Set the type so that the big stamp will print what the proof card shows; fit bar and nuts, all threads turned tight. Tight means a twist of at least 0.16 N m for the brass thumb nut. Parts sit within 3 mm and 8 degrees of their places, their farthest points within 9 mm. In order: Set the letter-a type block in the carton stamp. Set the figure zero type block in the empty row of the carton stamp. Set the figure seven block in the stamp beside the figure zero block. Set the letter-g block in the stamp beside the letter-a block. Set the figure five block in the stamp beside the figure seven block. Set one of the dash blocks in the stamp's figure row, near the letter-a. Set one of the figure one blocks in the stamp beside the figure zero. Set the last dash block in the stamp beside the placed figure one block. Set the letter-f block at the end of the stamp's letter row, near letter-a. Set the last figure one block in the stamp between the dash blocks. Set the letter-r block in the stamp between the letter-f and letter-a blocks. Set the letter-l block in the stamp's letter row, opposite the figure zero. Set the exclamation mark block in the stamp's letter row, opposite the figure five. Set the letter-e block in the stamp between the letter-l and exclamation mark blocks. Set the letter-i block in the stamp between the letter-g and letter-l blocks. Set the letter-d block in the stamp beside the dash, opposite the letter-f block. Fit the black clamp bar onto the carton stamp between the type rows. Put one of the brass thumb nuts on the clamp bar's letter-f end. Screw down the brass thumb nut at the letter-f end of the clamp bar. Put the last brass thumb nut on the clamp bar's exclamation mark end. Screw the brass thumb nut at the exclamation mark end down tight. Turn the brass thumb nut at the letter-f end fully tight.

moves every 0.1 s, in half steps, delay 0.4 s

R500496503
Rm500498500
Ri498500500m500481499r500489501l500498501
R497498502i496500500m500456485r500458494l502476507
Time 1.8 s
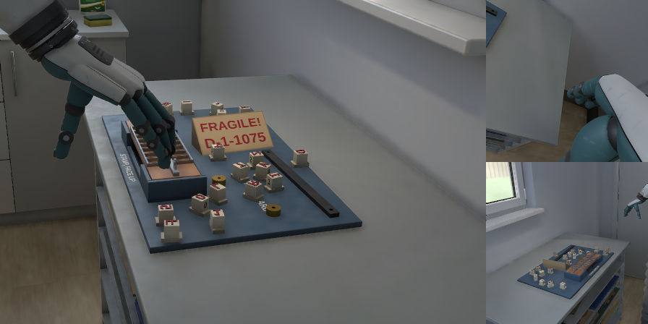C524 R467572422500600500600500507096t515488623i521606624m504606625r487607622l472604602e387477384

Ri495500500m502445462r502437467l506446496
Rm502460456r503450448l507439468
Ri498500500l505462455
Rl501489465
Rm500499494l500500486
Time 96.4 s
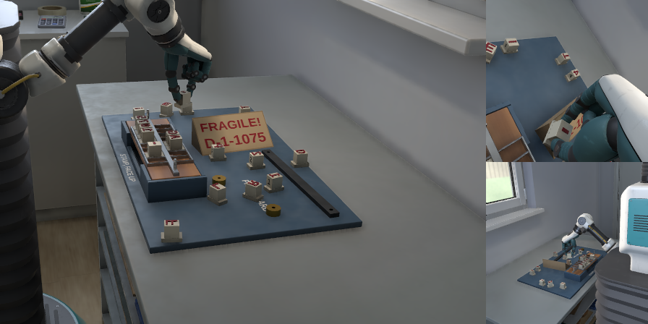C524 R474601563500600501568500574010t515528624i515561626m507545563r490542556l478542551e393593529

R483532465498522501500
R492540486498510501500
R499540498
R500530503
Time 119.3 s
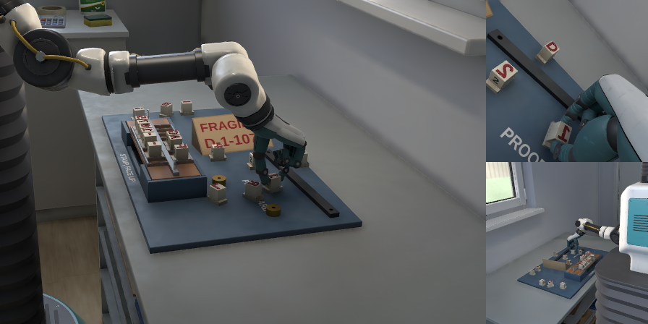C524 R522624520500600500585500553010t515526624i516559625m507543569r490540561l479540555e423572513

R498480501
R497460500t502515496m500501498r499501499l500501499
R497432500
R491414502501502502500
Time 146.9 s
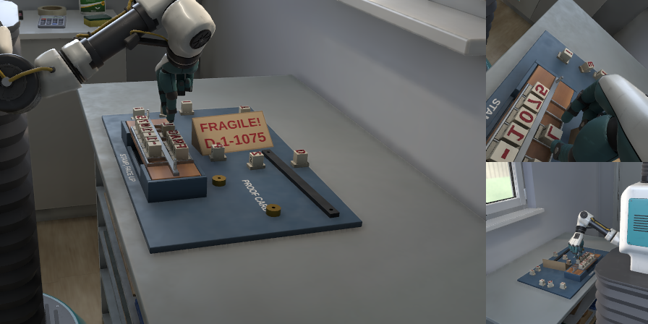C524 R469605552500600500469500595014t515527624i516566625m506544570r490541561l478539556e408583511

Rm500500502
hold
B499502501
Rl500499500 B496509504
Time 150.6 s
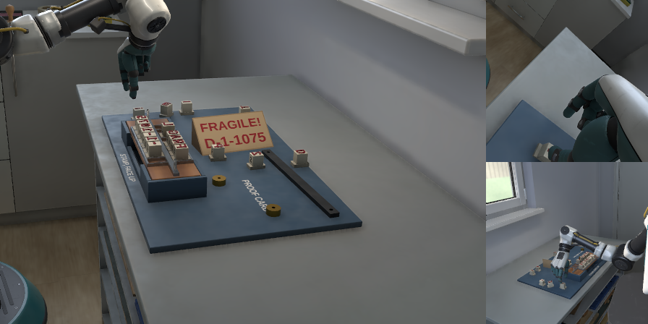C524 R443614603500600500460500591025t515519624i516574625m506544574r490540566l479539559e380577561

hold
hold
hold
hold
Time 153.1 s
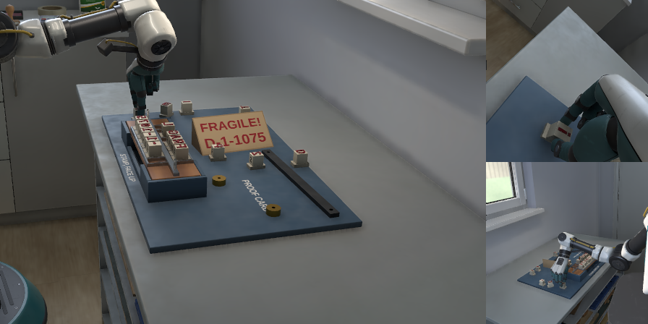C524 R446624601501600500463500593008t515529624i516559626m506544573r490540565l478539559e381577564

R497486500m500500497r500500497l500500498
R497468500
R497442500m500500497r500501497l500501498
R498414501501502502500
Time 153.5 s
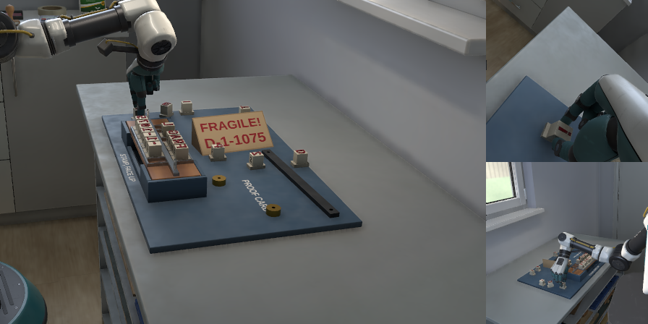C524 R446624601501600500463500593007t515530624i516559625m507544569r490540561l479540555e381577564

R502404493500514503500m500500497l500501498
R507414487500534503500m500500497r500501499
R508438478500552500500
R509464475500564500500
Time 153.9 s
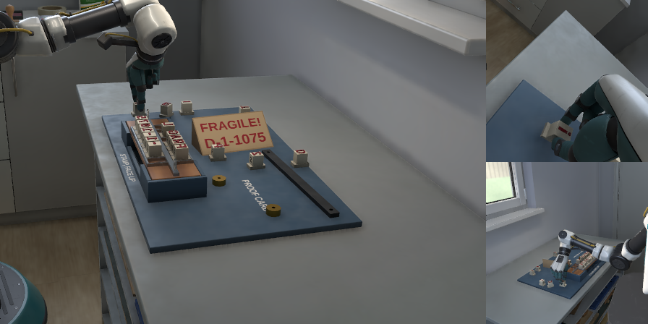C524 R446619601501600500463500593007t515530624i516559625m507544567r490540559l479540553e381576562

R510482474500568500500m500501500r499501499l500501499
R512492473500572500500
R512496473500572500500
R512496473500572500500
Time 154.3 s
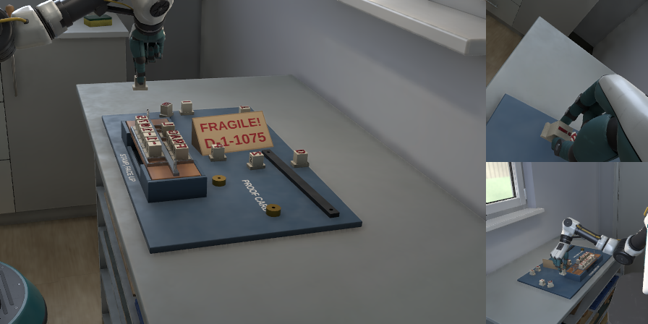C524 R448603599500600500482500598007t515530624i516559625m507544563r490541557l478541552e382573553

R513496472500572500500
R513498472500572500500
R513498472500572500500
R515498473500574500500
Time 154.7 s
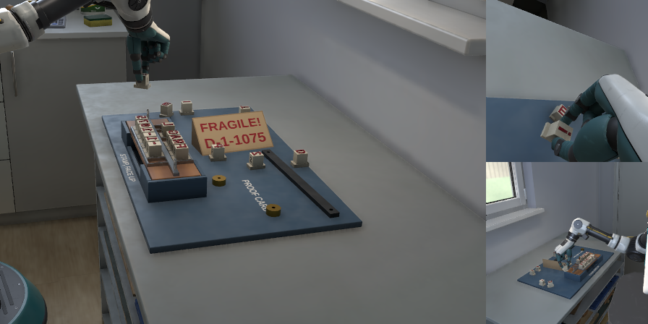C524 R451601592499600500536500593007t515530624i516559625m507545563r490542556l478542551e373572537

R513496474500572500500
R513498474499574498500
R513498472499572498500
R513498472500574500500
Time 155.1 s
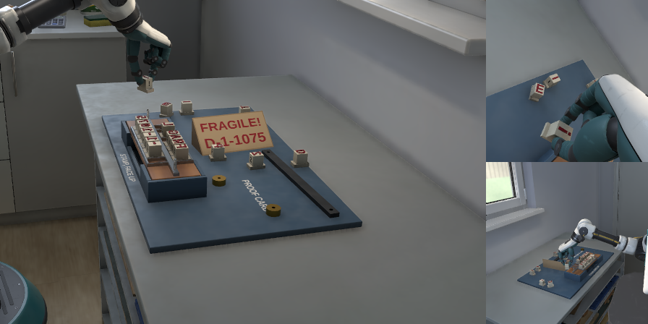C524 R453601586499600500575501566007t515530624i516559625m507545563r490542556l478542551e368574535

R513498472498574501500
R515498473498574501500
R513498474498572501500
R513498474498572501500
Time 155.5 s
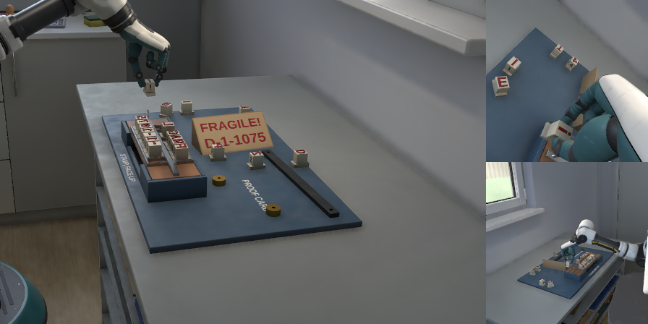C524 R456601581500600501596500528007t515530624i516559625m507545563r490542556l478542551e365579539

R512498473498572501500
R513498472498574501500
R513498472498574501500
R515498473498574501500
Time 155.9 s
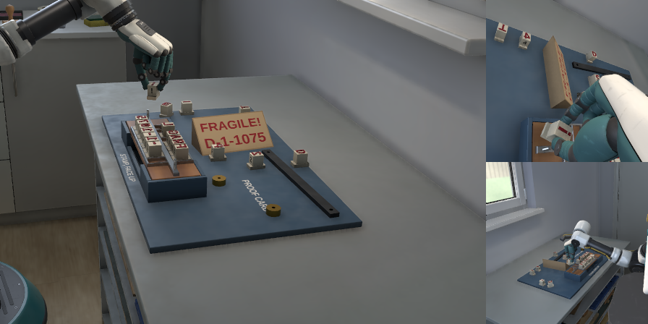C524 R459601575500600501598500478007t515530624i516559625m507545563r490542556l478542551e366583551

R513500474498570501500
R513506474498570501500
R510518477498558501500
R506532485499538498500
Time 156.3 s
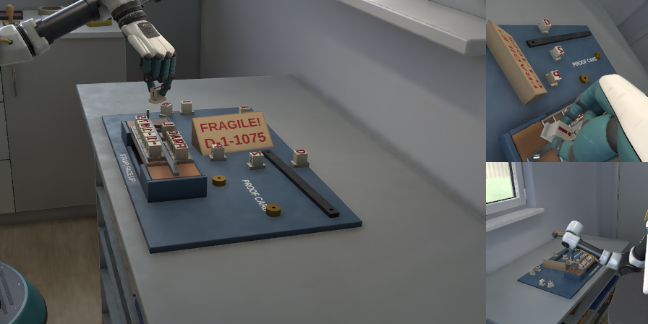C524 R462601570500600501575501434007t515530624i516559625m507545563r490542556l478542551e372583563

R499538493499518498500
R496536498500508500500
R496524501500502500500
R497510502
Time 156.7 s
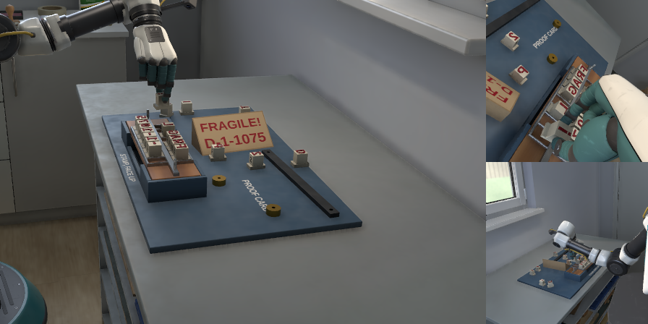C524 R465603564499600500538501407007t515530624i516559625m507545563r490542556l478542551e380578571

hold
hold
R499496498
R499496496
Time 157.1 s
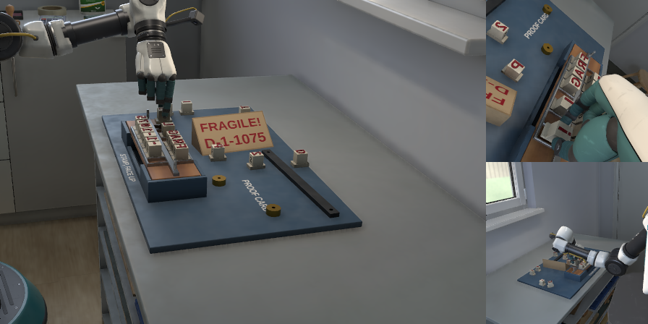C524 R465611563500600500530500405007t515530624i516559625m507545563r490542556l478542551e379579573

R498496491500498500500
R498500494
R498506497
R498510501
R497510502
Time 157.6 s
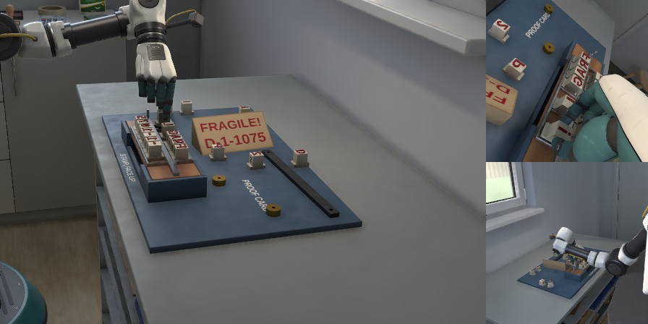C524 R465611563500600500530500405007t515530624i516559625m507545563r490542556l478542551e380579572

R497496500
R497494500
hold
hold
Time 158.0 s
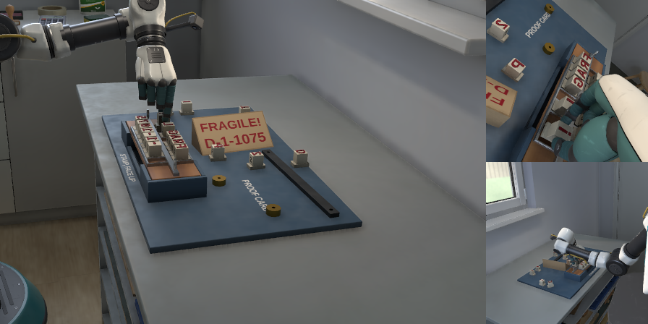C524 R465612562500600500531500405007t515530624i516559625m507545563r490542556l478542551e379579572

hold
hold
R497494502
R497492502
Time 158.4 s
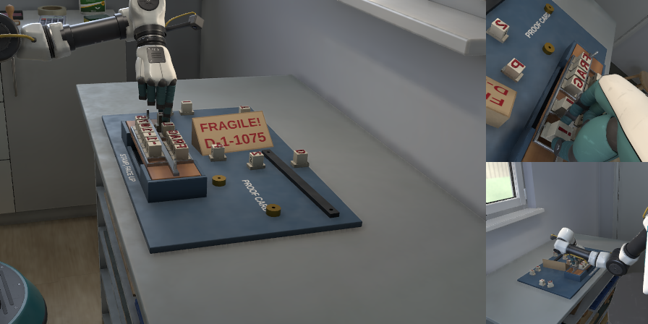C524 R465612562500600500531500405007t515530624i516559625m507545563r490542556l478542551e379579571

R497490502
R497490500
hold
hold
hold
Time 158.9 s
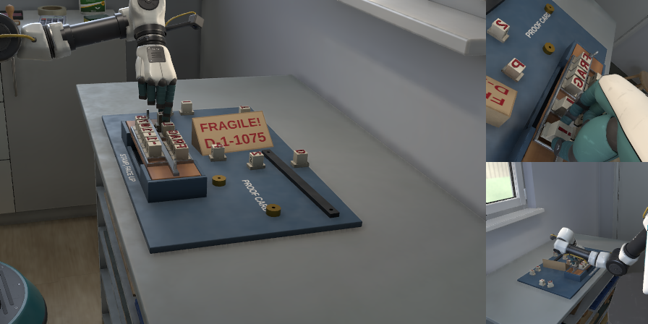C524 R465612562500600500531500405007t515530624i516559625m507545563r490542556l478542551e379579571

hold
R497498502500502500500
R495500504498504501500
R495504504
R496506501500502500500
R497508500
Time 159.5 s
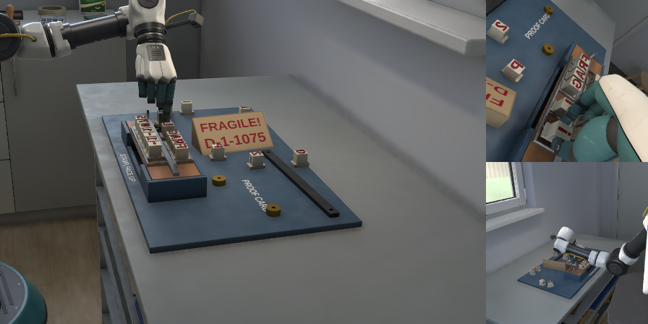C524 R465611562500600500531500405007t515530624i516559625m507545563r490542556l478542551e379579571

R497508500
R497496500
hold
hold
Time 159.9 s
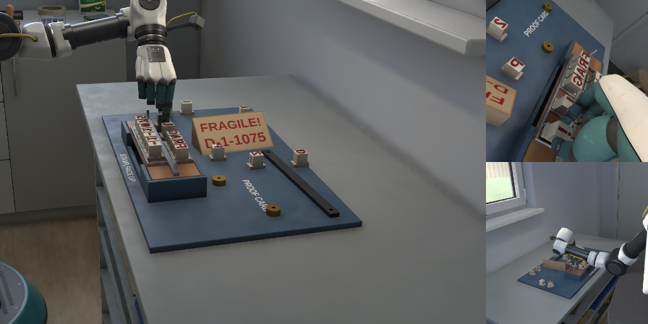C524 R465613563499600500529500404007t515530624i516559625m507545563r490542556l478542551e379579572

hold
hold
hold
hold
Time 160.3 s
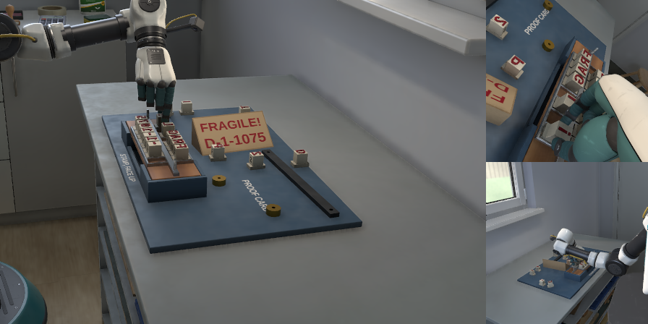C524 R465613563499600500529500404007t515530624i516559625m507545563r490542556l478542551e379579572

R497492500
R497488500
R497486500
R497488500
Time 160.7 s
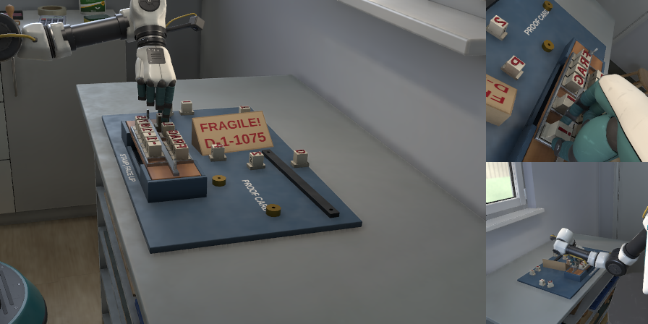C524 R465613563499600500529500404007t515530624i516559625m507545563r490542556l478542551e379579572

hold
hold
hold
R497496502
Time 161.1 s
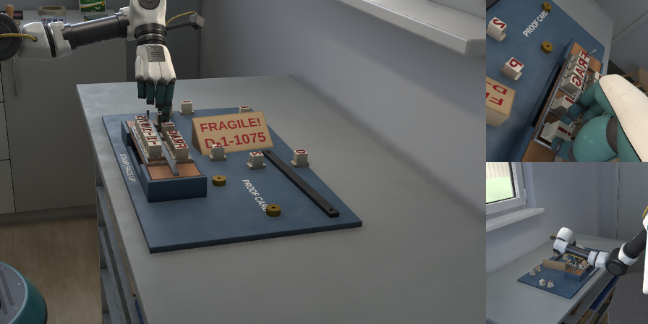C524 R465611562499600500529500404007t515530624i516559625m507545563r490542556l478542551e380579572

R498496507
R497496510
R498502507
R497506502
R497510500
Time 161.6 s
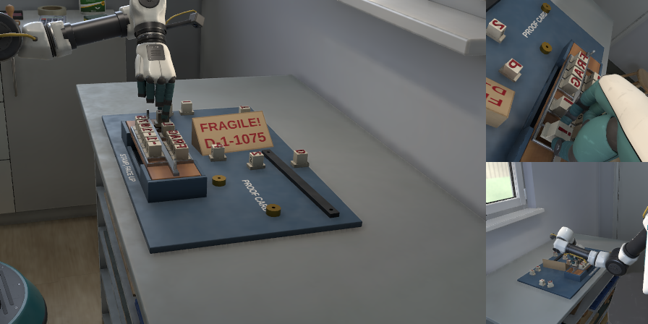C524 R465611562499600500529500404007t515530624i516559625m507545563r490542556l478542551e380579572

R496508501
R496508501
hold
hold
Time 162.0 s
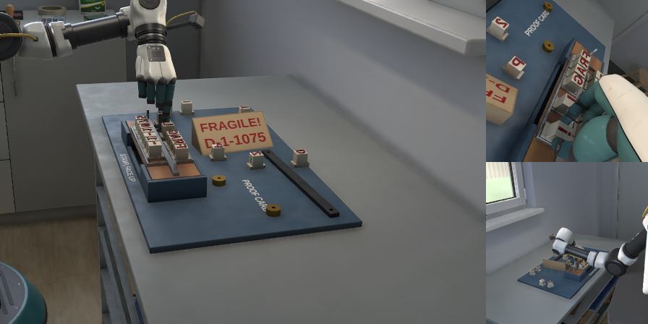C524 R465612563499600500529500404007t515530624i516559625m507545563r490542556l478542551e380579573

Rt502514496i502487496r500501500
Rt501507498i501494498
R497498502t500499500i500500499r500499500
Rt500497500i500502500r500499500
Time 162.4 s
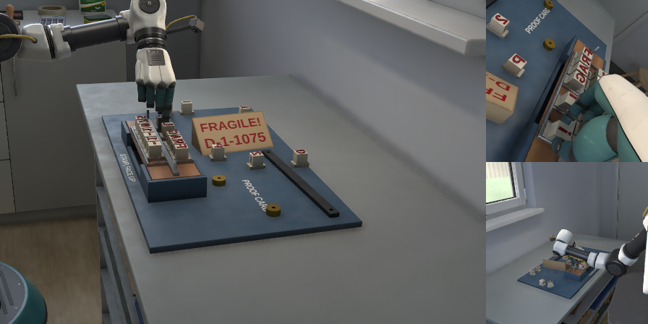C524 R465614563499600500529500404007t515530624i516559625m507545563r490542556l478542551e379579573

R497498502t500495500i500503500
R497496505i500503500
R497490505t500498500
R498476504t500501500
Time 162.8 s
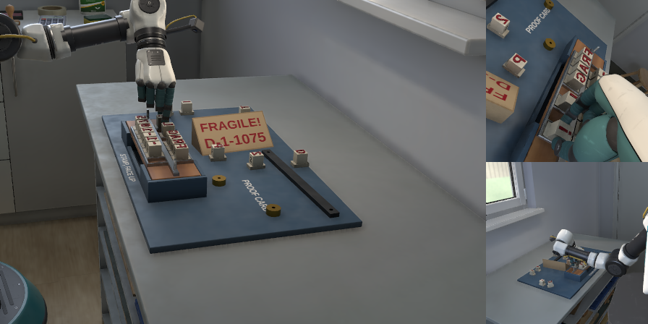C524 R465614563499600500529500404010t515529624i515562625m507545563r490542556l478542551e379579573

R497464502t500501500
R497458500i499502500m500499502r500500501l500499501
R497460500m500501504r500498503
R497474500m500500505r500499506l501498505
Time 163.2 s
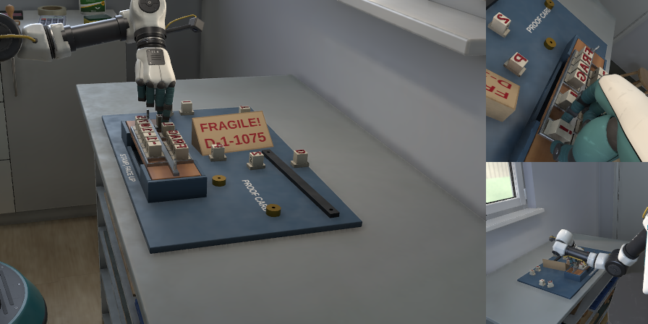C524 R464613564499600500529500404015t515526624i515565625m507545563r490542556l478542551e379579573

R497486500m500497505l501499503
Rm499497505r500500503l501499506
Rm499499505r500500502
Rm499501504r500500502l500499504
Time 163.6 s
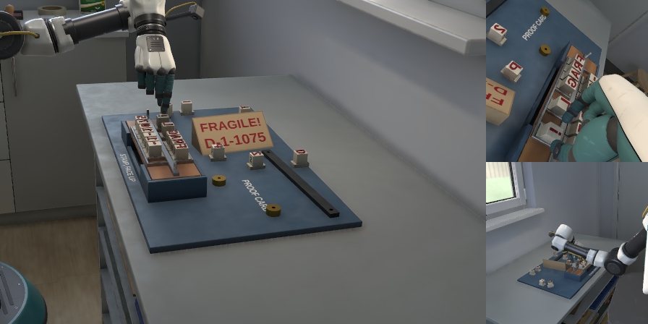C524 R465606564499600500529500404015t515527624i515567626m507545567r490540559l478541553e381578573

R497496510500496497500t500493500i500507500m500500502r500500502
R496496524500490497500m500501502r500500502
R493496546500478500500t500494500r500500502
R490496569500466500500
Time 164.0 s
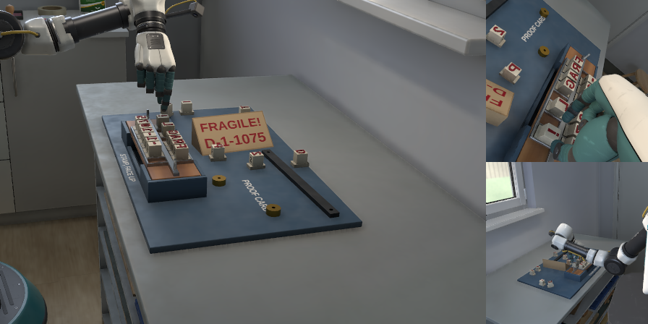C524 R464606564499600500529500404014t515527624i515567626m506543572r490540563l479540558e381578573

R489496590499454498500
R486498605500446497500
R487496610502444499500
R487498612500444500500
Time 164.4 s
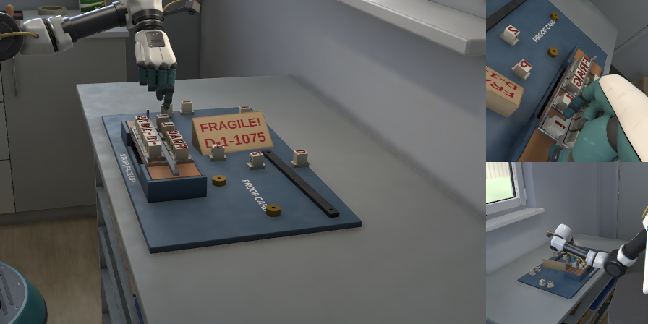C524 R464606570500600500538500408024t515520624i515574626m506544574r490540565l478539559e379579575

R489502608500444500500
R488508604500448500500
R490518581502458499500
R492532557502470499500
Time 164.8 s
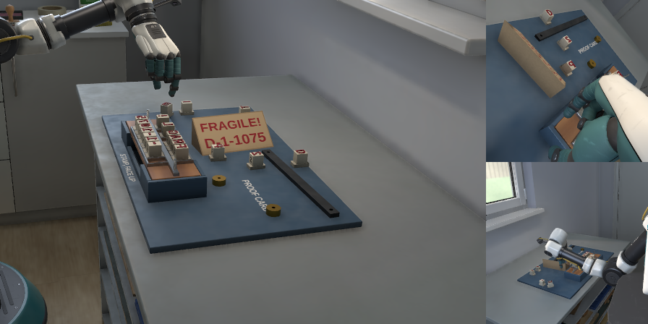C524 R463606590500600500568500427025t515520624i515574626m506544574r490540566l478539559e373583585

R495542529502484499500
R497540512
R497530502
hold
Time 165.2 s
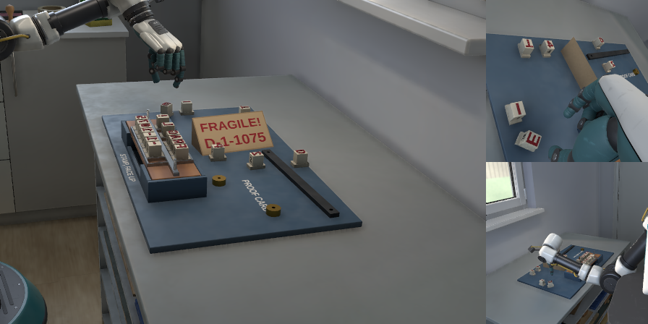C524 R461609609500600500588500453025t515519624i515574626m506544574r490540566l478539559e367584595

hold
hold
R498496501
R498500501t500505500i500494500
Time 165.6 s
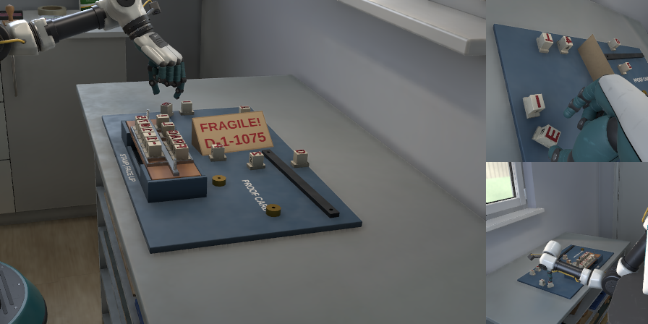C524 R461616611500600500590500457025t515519624i515574626m506544574r490540566l478539559e364585596

R500512500
R499526498t500505500i500494500
R497534500t500504500i500494500
R498532501497500500500t500504500i500494500
R498520501i500494500
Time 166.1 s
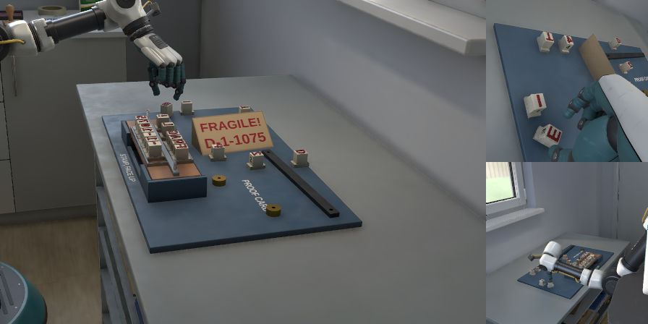C524 R461617611501600501590500457019t515523624i515570626m506544574r490540566l478539559e364586596

Rt500504500i501493500
Rt500504500i501493500
Rt500504500i501493500
Rt500504499i501494498m500500499
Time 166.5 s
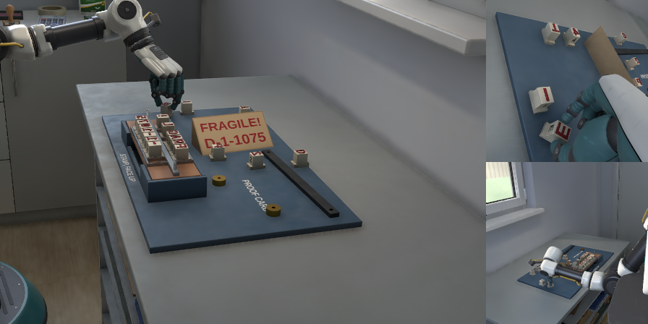C524 R461624611500600499590500457012t515527624i515564626m506544574r490540566l478539559e363586595

Rt501510497i502490496m500500497r500500497l501501498
Rt501515495i502486494
Rm500500497r500500497l501501497
Rt501516496i502485495m500500497r500500497
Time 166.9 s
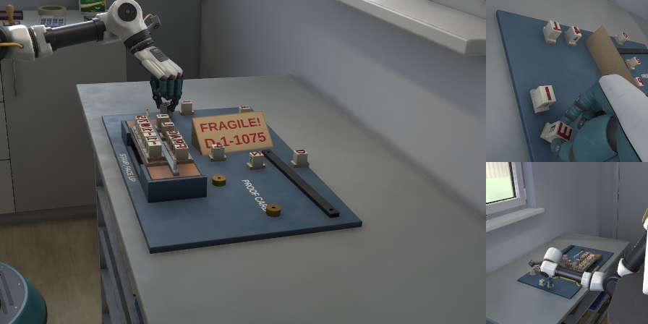C524 R461624611500600499590499457008t515528625i516559627m506544574r490540566l478539559e363586595

Rm500500497l500500498
Rt502515496m500500497r500500497l500500498
hold
Rm500500497r500501497l500501498
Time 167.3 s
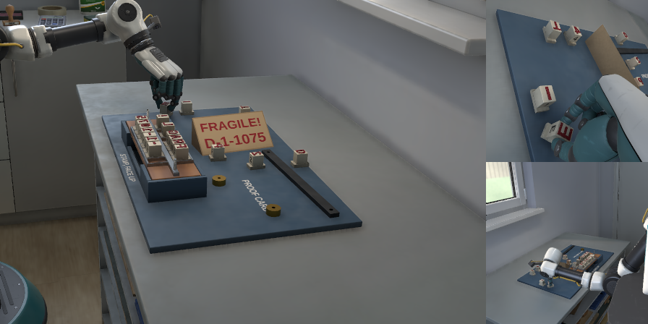C524 R461624611500600499590499457007t515529624i516558626m506544571r490540563l479540557e363586595

R498492501500494500500
R498488501500484500500m500500497r500501497l500501498
R498486501500468500500
R497490502500450500500m500500497r500501498l500501498
R496494501500436500500
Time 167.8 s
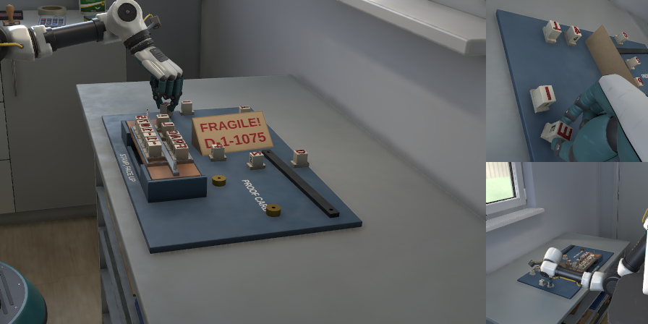C524 R461624611500600499590499457007t515530624i516559626m506544567r490541559l479540554e363586595

R498496501500430500500
R498496501500428500500
R498496501500428500500
R497496502500430500500
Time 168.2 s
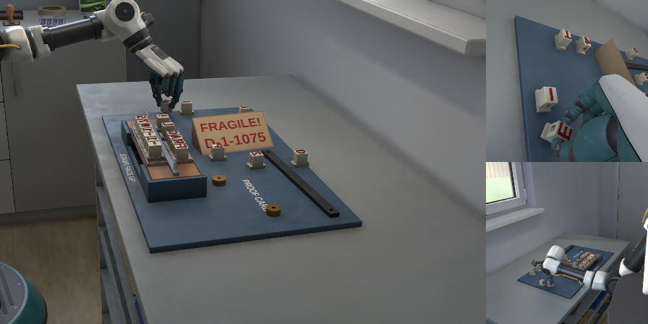C524 R461623611500600499597500476007t515530624i516559626m506544564r490542556l478542552e362587592

R497496502500430500500
R498496504501430502500
R498496501501428502500
R498496501501430502500
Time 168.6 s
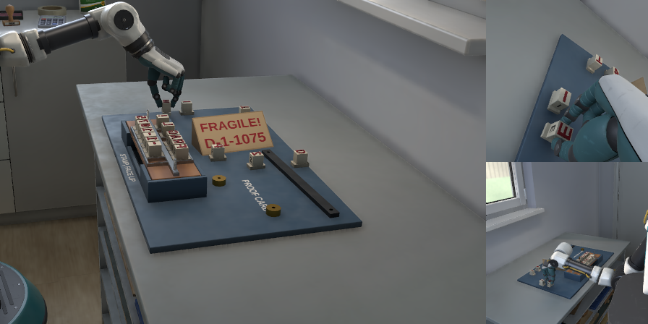C524 R462623611500600499595500530007t515530624i516559626m506544563r490542556l478542551e364588579

R498498501502434499500
R497500502502450499500
R497504500503470500500
R497506500
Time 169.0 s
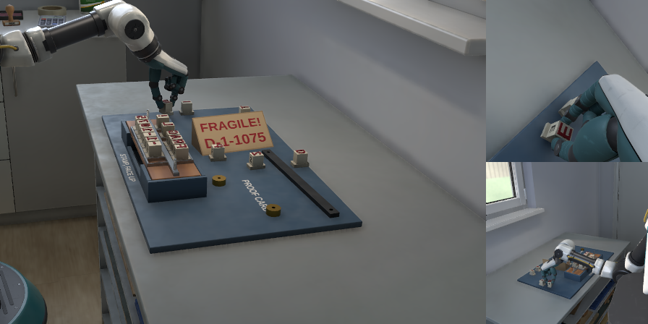C524 R462623612500600499571501570007t515530624i516559626m506544563r490542556l478542551e371584572

hold
R497498502500500500500
hold
hold
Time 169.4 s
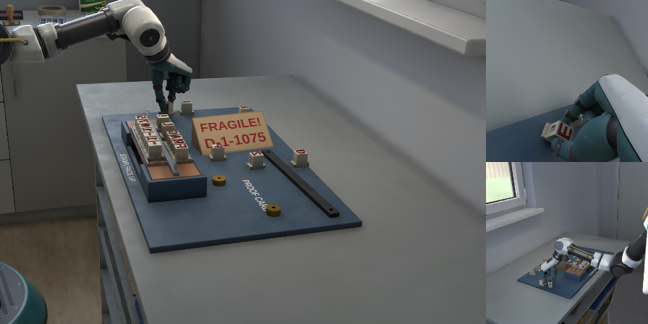C524 R462624612500600500547500588007t515530624i516559626m506544563r490542556l478542551e376581570

R497496500t501511497i502489496m500501500r500501500
R498496497t501504499i501496499m500501500
Rt500499500i500501500m500499500r500499500
R497496500t500497500i499503500m500499500r500499500
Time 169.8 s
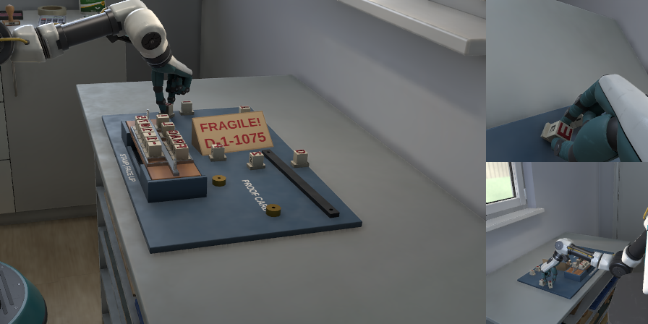C524 R462624612500600501546500589007t515530624i516559626m506544563r490542556l478542551e376581570

Rt500495500i499505500
R497492502t500484500i499519499m500501504r500499504l501498502
R498476501t500489500i500516499m500499504l500499503
R497458500t500495500i500510499m500499508r500499507l501498505
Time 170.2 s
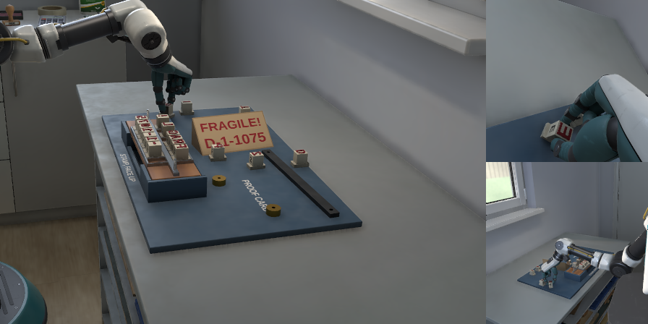C524 R462624611500600501547500588010t515528624i516561626m506544563r490542556l478542551e376581570

R497438500m500499507l500499503
R496426501i500499500m500500506r500499503l501498503
R498430501497504500500r500500502l500499503
R498448501497512500500r500500502
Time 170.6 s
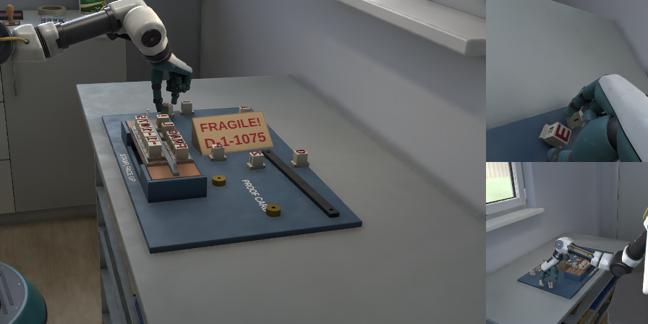C524 R462621612500600500547500588030t515516625i515577625m506543568r491541561l478540554e376581569

R497466502500530500500
R496478501500550500500r499500501l500500501
R496486501500562500500
R497492500500566500500
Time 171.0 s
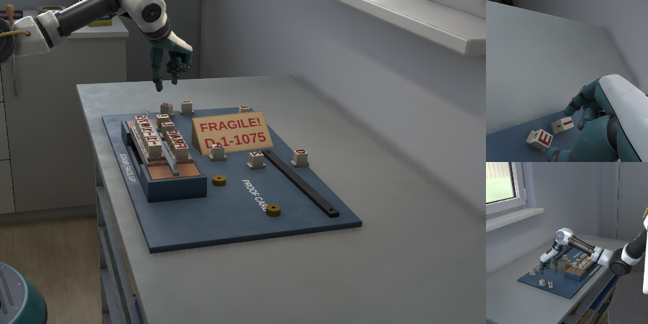C524 R462609611500600499548500588028t515517625i515576625m506543574r491540564l479539558e378580568

R498496501500568500500
R497498500500570500500
R498496501499568498500
R497496500499568498500
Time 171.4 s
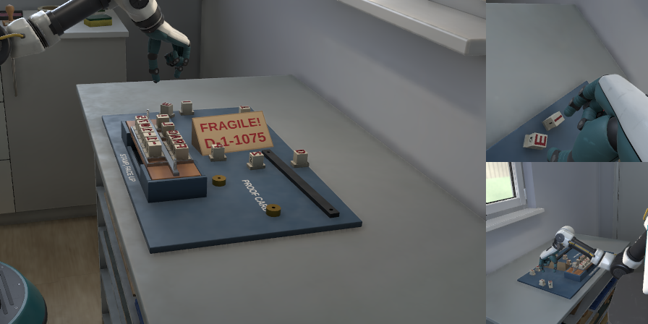C524 R461606612500600500574500567028t515517625i515576625m506543574r490540566l478539559e374583571

R497496502499566498500
R496498501500568500500
R498502501500568500500
R497510500498566501500
